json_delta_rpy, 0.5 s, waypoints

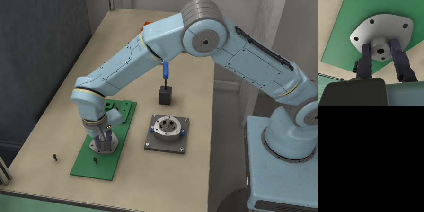R 638 139 31, 1 0 -100, -67 -74 -1, 28. Camera 364 688 727, 12 -72 -68, -99 -17 0

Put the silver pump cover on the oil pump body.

{"arm": {"position": {"x": -3.5, "y": -1.6, "z": 16.9}, "rotation": {"roll": -0.1, "pitch": 0.6, "yaw": -0.4}, "grip": 0.01}}
